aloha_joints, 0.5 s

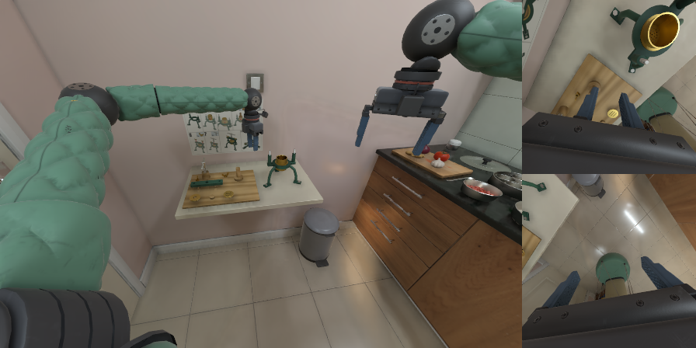R joints 112 39 -84 115 114 -100 79, 616 -79 362, 0 0 -100, 0 -100 0, 110. L joints 113 53 -113 94 103 -85 5, 828 384 186, 0 0 -100, -54 -84 0, 38. Torso joints 565. Camera 145 38 534, 76 34 -55, 41 -91 0
[1.980, 0.932, -1.964, 1.638, 1.802, -1.488, 0.081, 0.34, 1.954, 0.683, -1.465, 2.013, 1.986, -1.747, 1.384, 1.00, 0.565]

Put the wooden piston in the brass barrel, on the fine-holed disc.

[1.932, 1.061, -2.006, 1.704, 1.723, -1.425, -0.040, 0.34, 1.952, 0.685, -1.466, 2.013, 1.984, -1.747, 1.382, 1.00, 0.565]
